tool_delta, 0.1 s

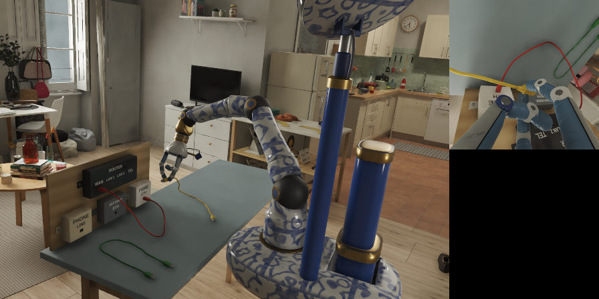R -183 539 1430, -23 91 -35, -50 -42 -76, 21, tips 0 28 102, 12 5 148, -12 5 148. Base. Camera 710, 2 27 96, 100 -8 0

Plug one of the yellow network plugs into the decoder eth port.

R511552500499487529485t500500500i485497493m516498492 B500500500
